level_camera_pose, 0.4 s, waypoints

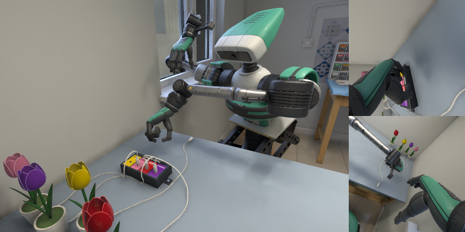R 39 123 853, 0 100 0, -65 0 -76, 96, tips 15 -12 123, 21 106 124, 4 106 125, -13 107 122, -28 104 102. L -79 355 592, -1 89 -46, 98 -9 -20, 10, tips 17 -29 106, 17 -65 108, 7 -44 74, -10 -41 66, -22 -40 59. Base. Camera 420, -2 38 92, 100 6 0
R510531463500600500435500424096t500500500i500500500m500500500r500500500l500500500 L480589398499589454598491480010t500500500i500500500m500500500r500500500l500500500 B500500500

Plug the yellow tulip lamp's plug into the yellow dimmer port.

L498590410509600499592491462011r500501500l501501501
